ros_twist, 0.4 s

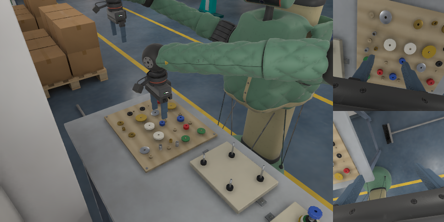R 646 -369 1089, 0 0 -100, 0 -100 0, 110. L 704 112 962, -1 0 -100, 0 -100 0, 59. Camera 1048 765 1497, -40 -70 -59, -86 52 -3

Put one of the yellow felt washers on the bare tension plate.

right_twist: {linear: {x: 0.001, y: 0.001, z: 0.000}, angular: {x: 0.00, y: 0.00, z: 0.00}}
right_gripper: {position: 0.110}
left_twist: {linear: {x: 0.022, y: -0.237, z: -0.143}, angular: {x: 0.01, y: -0.02, z: 0.00}}
left_gripper: {position: 0.059}
